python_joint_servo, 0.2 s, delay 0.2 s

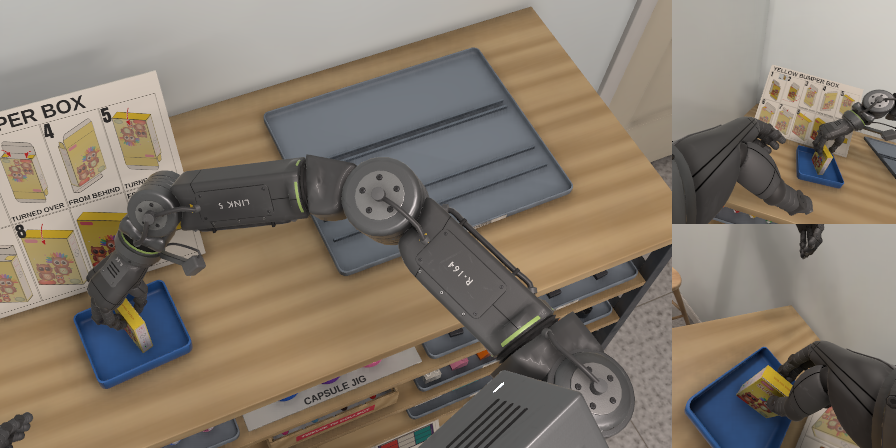R joints 99 17 -119 57 -36 49 123, 632 -49 73, -1 -1 -100, 26 97 -2, 17, tips 13 22 105, 20 51 106, 6 52 105, -9 35 48, -18 34 44. L joints 65 67 -61 113 93 -37 56, 532 156 192, -2 -81 -58, -100 3 -1, 72, tips 13 3 105, 18 -82 105, 3 -82 106, -10 -82 102, -23 -82 89. Torso joints 681. Base. Camera 109 235 1182, 29 -44 -85, -81 -59 3
right.servo_j([1.731, 0.305, -2.082, 0.989, -0.627, 0.864, 2.147])
right.gripper.move(0.017)
right.move_thumb(0.013, 0.022, 0.105)
right.move_index(0.020, 0.051, 0.106)
right.move_middle(0.006, 0.052, 0.105)
right.move_ring(-0.009, 0.035, 0.048)
right.move_little(-0.018, 0.034, 0.044)
left.servo_j([1.133, 1.173, -1.063, 1.970, 1.615, -0.639, 0.976])
left.gripper.move(0.072)
left.move_thumb(0.013, 0.003, 0.105)
left.move_index(0.018, -0.082, 0.105)
left.move_middle(0.003, -0.082, 0.106)
left.move_ring(-0.010, -0.082, 0.102)
left.move_little(-0.023, -0.082, 0.089)
torso.move(0.681)
base.move(0.000, 0.000, 0.000)

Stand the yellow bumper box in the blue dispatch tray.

right.servo_j([1.742, 0.306, -2.082, 0.994, -0.626, 0.869, 2.154])
right.gripper.move(0.026)
right.move_thumb(0.013, 0.016, 0.105)
right.move_index(0.020, 0.059, 0.106)
right.move_middle(0.006, 0.059, 0.105)
right.move_ring(-0.009, 0.035, 0.049)
right.move_little(-0.018, 0.034, 0.045)
left.servo_j([1.133, 1.174, -1.063, 1.972, 1.614, -0.638, 0.976])
left.move_thumb(0.013, 0.004, 0.104)
left.move_middle(0.003, -0.081, 0.105)
